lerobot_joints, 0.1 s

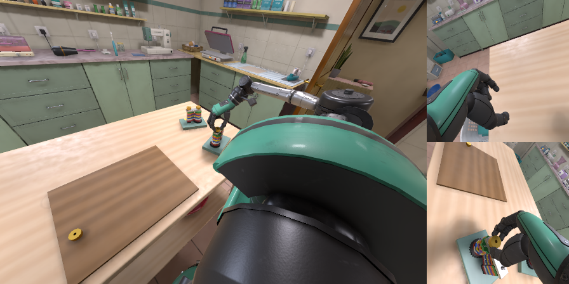R joints 86 111 -88 84 131 -71 -78, 317 -595 925, -1 0 -100, 73 68 -1, 18, tips 13 31 123, 24 65 125, 5 63 124, -10 42 56, -22 41 51. L joints 83 76 -67 106 81 -60 35, 549 303 1001, 0 -26 -97, -100 0 0, 31, tips 15 -15 124, 15 -79 125, 6 -44 74, -10 -40 66, -21 -39 60. Torso joints 233. Base. Head -61 36. Camera 103 -77 1294, 31 -71 -63, -87 -49 12
{"right_j1.pos": 86.1, "right_j2.pos": 110.7, "right_j3.pos": -87.9, "right_j4.pos": 84.4, "right_j5.pos": 131.1, "right_j6.pos": -71.3, "right_j7.pos": -78.3, "right_grip.pos": 19, "right_thumb_x.pos": 13.4, "right_thumb_y.pos": 30.5, "right_thumb_z.pos": 123.5, "right_index_x.pos": 24.2, "right_index_y.pos": 64.7, "right_index_z.pos": 124.8, "right_middle_x.pos": 5.4, "right_middle_y.pos": 63.3, "right_middle_z.pos": 124.0, "right_ring_x.pos": -9.8, "right_ring_y.pos": 42.1, "right_ring_z.pos": 56.2, "right_little_x.pos": -21.7, "right_little_y.pos": 40.8, "right_little_z.pos": 51.0, "left_j1.pos": 83.0, "left_j2.pos": 76.0, "left_j3.pos": -67.3, "left_j4.pos": 105.7, "left_j5.pos": 81.3, "left_j6.pos": -59.9, "left_j7.pos": 35.4, "left_grip.pos": 32, "left_thumb_x.pos": 14.7, "left_thumb_y.pos": -15.2, "left_thumb_z.pos": 124.1, "left_index_x.pos": 15.3, "left_index_y.pos": -78.5, "left_index_z.pos": 125.0, "left_middle_x.pos": 6.3, "left_middle_y.pos": -43.5, "left_middle_z.pos": 74.3, "left_ring_x.pos": -9.6, "left_ring_y.pos": -40.4, "left_ring_z.pos": 65.5, "left_little_x.pos": -21.2, "left_little_y.pos": -39.3, "left_little_z.pos": 59.5, "t1.pos": 232.7, "forward.pos": 0.0, "left.pos": 0.0, "turn_left.pos": 0.0, "pan.pos": -60.9, "tilt.pos": 35.7}

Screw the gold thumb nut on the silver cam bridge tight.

{"right_j1.pos": 81.0, "right_j2.pos": 120.1, "right_j3.pos": -86.7, "right_j4.pos": 98.3, "right_j5.pos": 125.5, "right_j6.pos": -50.7, "right_j7.pos": -50.8, "right_grip.pos": 4, "right_thumb_x.pos": 17.0, "right_thumb_y.pos": 47.1, "right_thumb_z.pos": 118.5, "right_index_x.pos": 22.6, "right_index_y.pos": 55.4, "right_index_z.pos": 122.0, "right_middle_x.pos": 6.3, "right_middle_y.pos": 56.6, "right_middle_z.pos": 121.9, "right_ring_x.pos": -9.9, "right_ring_y.pos": 42.3, "right_ring_z.pos": 55.9, "right_little_x.pos": -21.3, "right_little_y.pos": 40.8, "right_little_z.pos": 51.1, "left_j1.pos": 83.0, "left_j2.pos": 75.9, "left_j3.pos": -67.3, "left_j4.pos": 105.7, "left_j5.pos": 81.2, "left_j6.pos": -59.9, "left_j7.pos": 35.5, "left_grip.pos": 33, "left_thumb_x.pos": 14.7, "left_thumb_y.pos": -15.2, "left_thumb_z.pos": 124.0, "left_index_x.pos": 15.3, "left_index_y.pos": -78.6, "left_index_z.pos": 125.0, "left_middle_x.pos": 6.3, "left_middle_y.pos": -43.5, "left_middle_z.pos": 74.4, "left_ring_x.pos": -9.6, "left_ring_y.pos": -40.5, "left_ring_z.pos": 65.6, "left_little_x.pos": -21.2, "left_little_y.pos": -39.5, "left_little_z.pos": 59.3, "t1.pos": 232.6, "forward.pos": 0.0, "left.pos": -0.1, "turn_left.pos": 0.0, "pan.pos": -60.8, "tilt.pos": 35.7}
